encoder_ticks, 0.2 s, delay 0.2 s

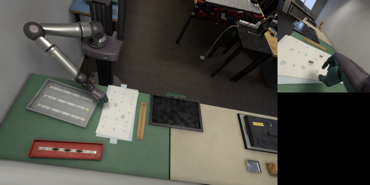R joints 52 78 55 120 -133 -3 35, 435 153 923, 12 30 -95, 36 88 32, 10, tips 15 29 125, 15 64 125, 6 44 74, -10 40 66, -21 39 60. Torso joints 800. Base. Camera 852 314 1922, -48 7 -87, -16 97 16
2645,2932,2671,3415,532,2015,2451,10,15,29,125,15,64,125,6,44,74,-10,40,66,-21,39,60,800,0,0,2048

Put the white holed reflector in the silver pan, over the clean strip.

2446,2844,2584,3330,476,1830,2528,10,15,29,124,15,64,125,6,43,74,-10,40,66,-21,39,60,799,0,0,2048
